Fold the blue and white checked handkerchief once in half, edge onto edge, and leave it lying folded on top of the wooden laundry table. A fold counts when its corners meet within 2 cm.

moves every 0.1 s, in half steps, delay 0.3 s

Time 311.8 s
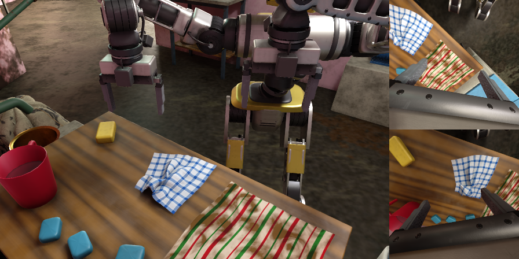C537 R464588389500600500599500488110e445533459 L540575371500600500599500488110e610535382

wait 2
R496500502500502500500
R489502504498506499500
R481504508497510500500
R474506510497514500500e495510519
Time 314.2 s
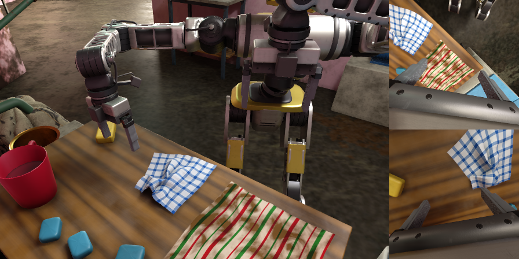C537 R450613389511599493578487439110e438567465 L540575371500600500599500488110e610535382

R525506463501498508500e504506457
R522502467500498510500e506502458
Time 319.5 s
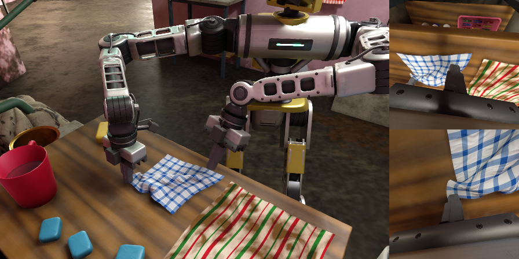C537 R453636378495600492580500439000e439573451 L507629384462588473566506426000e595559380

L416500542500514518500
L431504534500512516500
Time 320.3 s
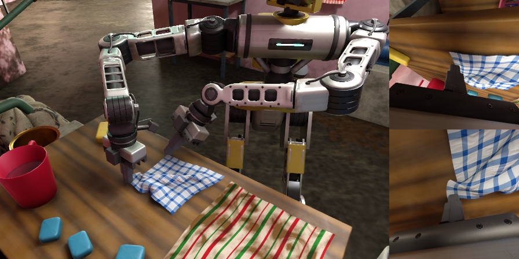C537 R453636378495600492580500439000e439573451 L477630398438577483547520414000e581576388

L500508500
hold
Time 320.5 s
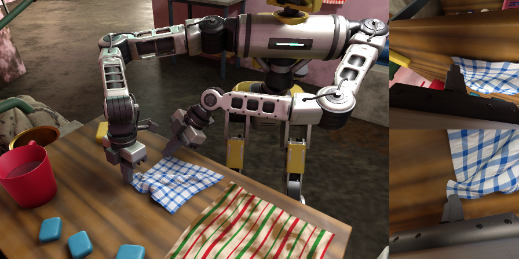C537 R453636378495600492580500439000e439573451 L476633399436575484546521414000e581588391

hold
L510510513
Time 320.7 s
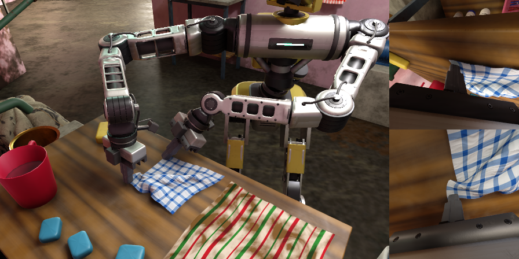C537 R453636378495600492580500439000e439573451 L476635399435575484546521413000e581591392

L520512526
L529512537503500497500
L534512541
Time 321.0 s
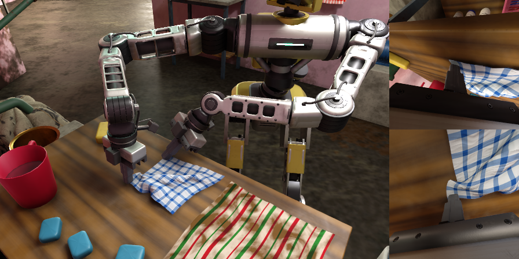C537 R453636378495600492580500439000e439573451 L476635399435574484546521413000e582591391

L532512539
L528512536
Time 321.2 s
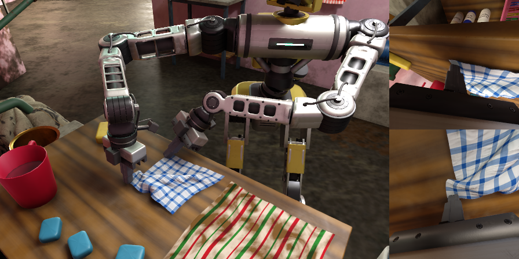C537 R453636378495600492580500439000e439573451 L478635401435574483545521413000e583591391

L519512524
hold
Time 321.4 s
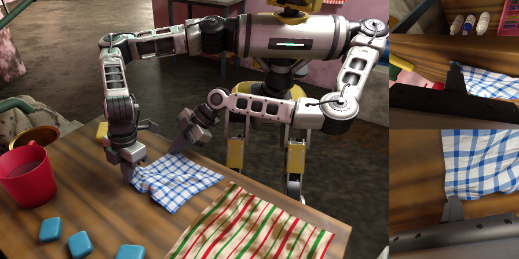C537 R453636378495600492580500439000e439573451 L481635406435574484545521413000e584592390

hold
hold
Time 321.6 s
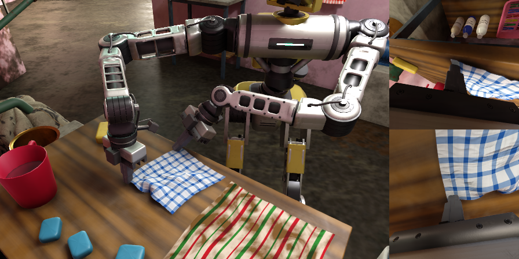C537 R453636378495600492580500439000e439573451 L483635409435574483546521413000e586593390

L502482494502498494500
L499458479
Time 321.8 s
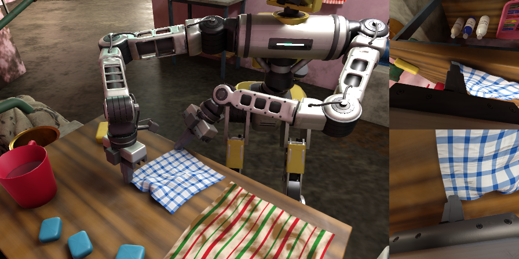C537 R453636378495600493580500439000e439573451 L484635410435574483546521413000e586593390

L493458445501496496500e503472487
L495480415498494496500e510482488
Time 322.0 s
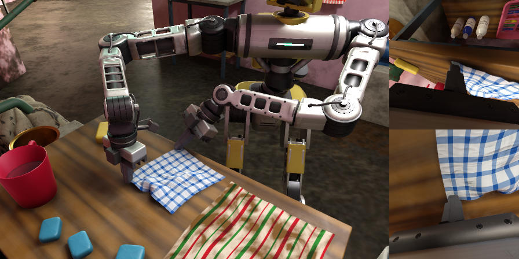C537 R453636378495600493580500439000e439573451 L484635410435574483546521414000e586593390

L496494401498494496500e513486487
L497500399498494496500
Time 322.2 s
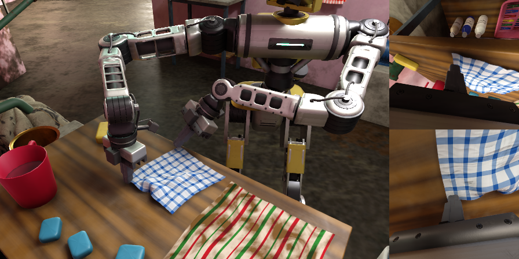C537 R453636378495600493580500439000e439573451 L484629406437575483547520414000e585590388

L496502401
L494502400497496497500
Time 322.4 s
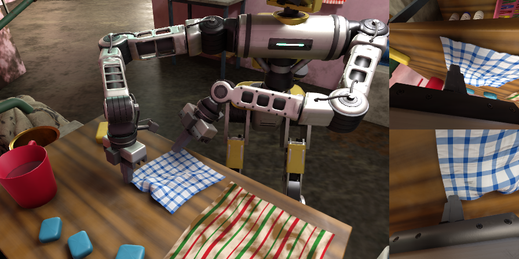C537 R453636378495600493580500439000e439573451 L483628396438576481549519415000e586588387

L494504400497494497500
L495504402498494496500
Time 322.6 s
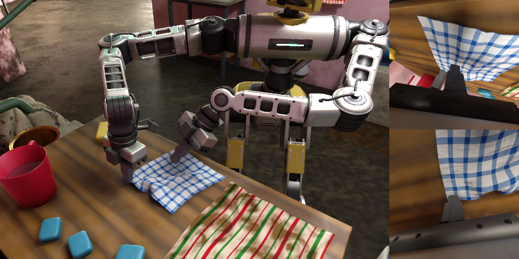C537 R453636378495600493580500439000e439573451 L483628385440577479551518416000e587586386

L497512409500494497500
L498524421498494499500
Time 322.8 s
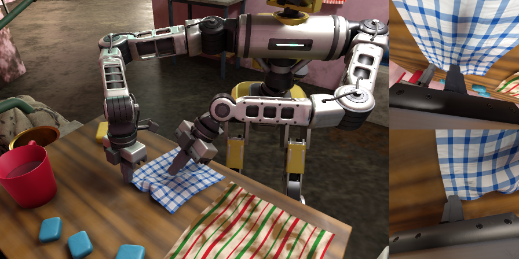C537 R453636378495600493580500439000e439573451 L483628374441578478553516417000e588584385

L498538452
L498544483498498499500
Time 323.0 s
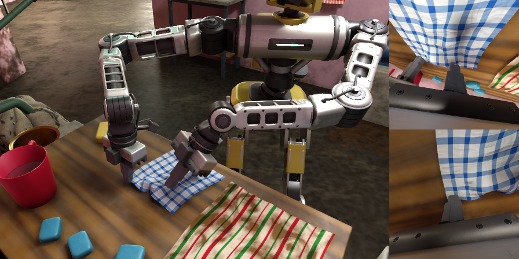C537 R453636378495600493580500439000e439573451 L482628364443578476555515418000e586583386

L498530499
hold
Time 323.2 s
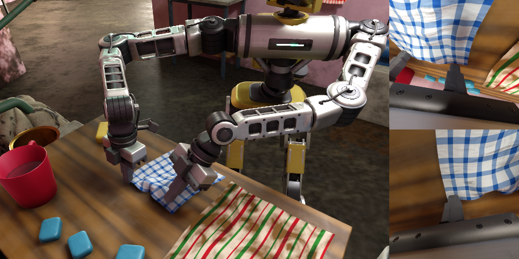C537 R453636378495600493580500439000e439573451 L482632356443578475557515419000e584583387

hold
L509512486
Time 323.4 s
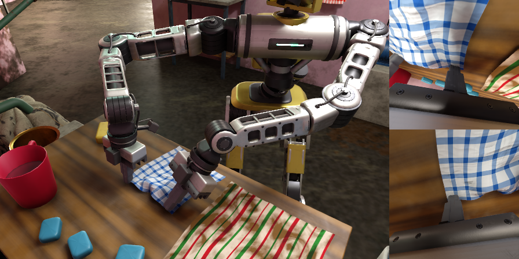C537 R453636378495600493580500439000e439573451 L482635355443578474557514419000e582585389

L517510473
L523512462
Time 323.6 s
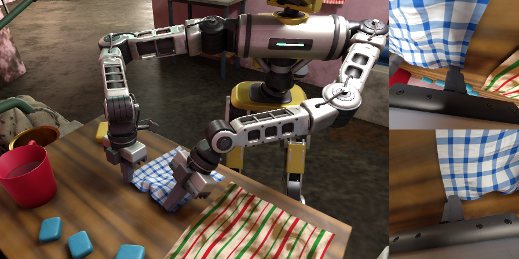C537 R453636378495600493580500439000e439573451 L482635355443578474557514419000e582585389

L524514465
L516514477
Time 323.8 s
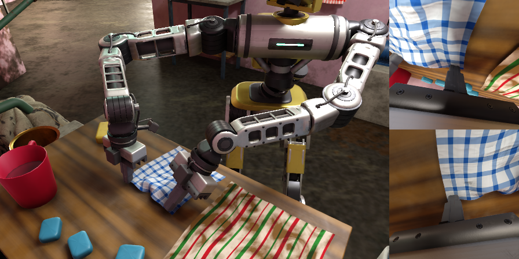C537 R453636378495600492580500439000e439573451 L483635353443578474556514419000e583585388

hold
L510514488
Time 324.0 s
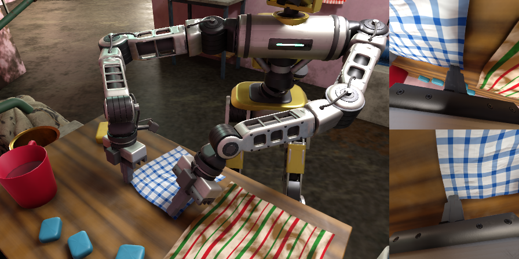C537 R453636378495600492580500439000e439573451 L484635351443578474556515419000e583585388

hold
R497504503 L509508489
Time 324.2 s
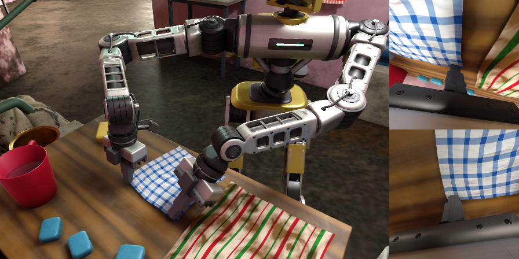C537 R454636378495600492580499439000e439573451 L485635350442578475556515418000e584585388

R500478500 L505484497500498497500
R505450494500500500518 L501456511501500498518
R521446484496502502500 L504446545501496496500e517478486
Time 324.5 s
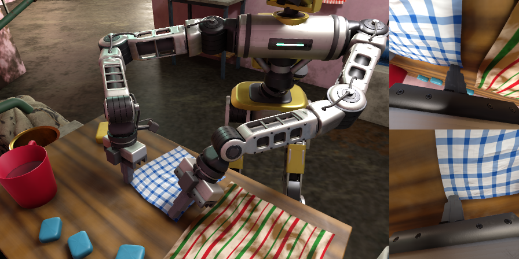C537 R454636378495600492580499439000e439573451 L485635349442578475556515418000e584585388

R531464479493504505532 L518462572499492489538e520482485
R533480473493504505500 L524482584499488486500
